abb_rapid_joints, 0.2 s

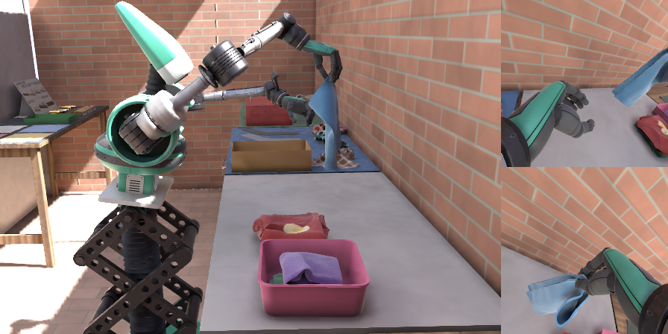R joints 137 7 -97 66 79 -83 67, 605 35 447, 24 -3 -97, 96 -13 24, 1, tips 19 36 126, 22 53 126, 6 51 126, -13 47 122, -27 49 109. L joints 73 85 -60 92 140 -50 4, 540 328 269, 2 -82 -57, -100 4 -8, 33, tips 15 -23 124, 21 -70 125, 4 -71 126, -13 -71 122, -28 -73 109. Torso joints 224. Base. Camera 348 -1544 600, 0 96 -27, 100 0 -2
T_ROB_R: MoveAbsJ [136.7,6.5,-96.5,66.0,78.7,-83.2,66.7], vmax, fine, tool0;
T_ROB_R: g_MoveTo 1.2;
T_ROB_R: Set_thumb [18.6,35.8,126.0];
T_ROB_R: Set_index [21.9,52.8,126.4];
T_ROB_R: Set_middle [5.5,51.2,125.8];
T_ROB_R: Set_ring [-12.6,47.0,121.7];
T_ROB_R: Set_little [-27.3,48.6,109.0];
T_ROB_L: MoveAbsJ [73.3,84.7,-59.6,92.3,139.9,-49.6,3.9], vmax, fine, tool0;
T_ROB_L: g_MoveTo 32.5;
T_ROB_L: Set_thumb [15.1,-23.1,124.3];
T_ROB_L: Set_index [20.9,-70.4,125.3];
T_ROB_L: Set_middle [3.9,-70.9,125.6];
T_ROB_L: Set_ring [-12.6,-70.8,121.6];
T_ROB_L: Set_little [-27.8,-72.6,109.5];
Set_torso [223.6];
Set_base [0.0,0.0,0.0];

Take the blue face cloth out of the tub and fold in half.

T_ROB_R: MoveAbsJ [136.7,7.2,-96.2,67.0,78.8,-82.8,66.2], vmax, fine, tool0;
T_ROB_R: g_MoveTo 0.0;
T_ROB_R: Set_thumb [20.3,79.1,103.0];
T_ROB_R: Set_index [18.3,28.1,114.4];
T_ROB_R: Set_middle [4.6,40.0,119.5];
T_ROB_R: Set_ring [-12.4,46.8,121.2];
T_ROB_R: Set_little [-27.3,48.5,109.0];
T_ROB_L: MoveAbsJ [73.1,84.6,-59.7,92.8,140.0,-49.0,4.4], vmax, fine, tool0;
T_ROB_L: g_MoveTo 35.0;
T_ROB_L: Set_thumb [15.1,-21.1,124.3];
T_ROB_L: Set_index [20.9,-72.4,125.3];
T_ROB_L: Set_middle [3.9,-72.9,125.6];
T_ROB_L: Set_ring [-12.6,-73.8,121.6];
T_ROB_L: Set_little [-27.8,-75.6,109.5];
Set_base [0.0,0.1,0.0];
